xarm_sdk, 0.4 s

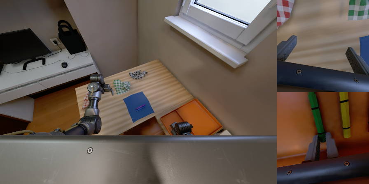R 240 -292 19, 4 -8 -100, -89 -46 0, 15. L 542 291 114, 0 0 -100, 0 -100 0, 110. Base. Head 0 58. Camera 119 0 829, 53 0 -85, 0 -100 0
right.set_servo_cartesian([239.8, -291.6, 18.8, 180.0, -4.9, -62.6])
right.set_gripper_position(113)
left.set_servo_cartesian([542.1, 291.1, 113.9, 180.0, 0.0, 0.0])
left.set_gripper_position(850)
base.move(0.0, 0.0, 0.0)
head.move(0.0, 58.1)

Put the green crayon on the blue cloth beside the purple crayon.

right.set_servo_cartesian([242.4, -291.7, 41.3, 180.0, -5.0, -62.6])
right.set_gripper_position(95)
left.set_servo_cartesian([542.3, 291.2, 113.8, 180.0, 0.0, 0.0])
